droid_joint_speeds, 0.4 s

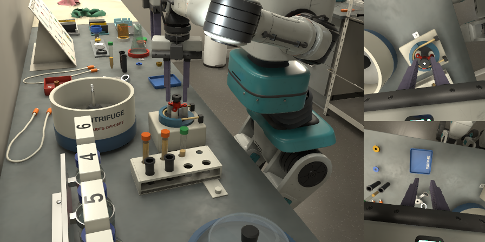R joints 107 71 -86 124 -74 103 -130, 344 -301 180, 0 0 -100, -10 100 0, 31. L joints 111 32 -98 121 107 -84 164, 343 90 137, 0 0 -100, -97 23 0, 35. Torso joints 303. Base. Camera 523 985 563, -19 -86 -48, -98 20 2

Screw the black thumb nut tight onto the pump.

[0.00, 0.00, 0.00, 0.00, 0.00, 0.00, 0.00, 0.76, 0.00, -0.01, 0.00, 0.00, 0.00, 0.00, 0.01, 0.88, 0.000, 0.000, 0.000, 0.000]
